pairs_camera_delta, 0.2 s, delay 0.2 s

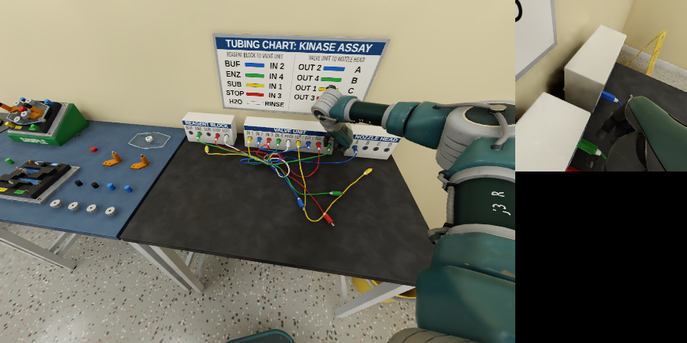R 283 -100 729, -11 40 91, 97 22 2, 13, tips 15 27 124, 16 66 126, 6 44 75, -10 40 66, -22 39 59. Base. Head -12 46. Camera 528, 0 -69 -72

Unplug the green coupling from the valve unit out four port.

position x=-1 y=+4 z=+16 rotation rx=+0.2 ry=+0.0 rz=+0.0 thumb thumb_x=+1 thumb_y=+0 thumb_z=+0 index index_x=+0 index_y=+0 index_z=+0 middle middle_x=+0 middle_y=+0 middle_z=+0 ring ring_x=+0 ring_y=+0 ring_z=+0 little little_x=+1 little_y=+0 little_z=-1 | base forward=+0 left=+0 turn_left=+0.0
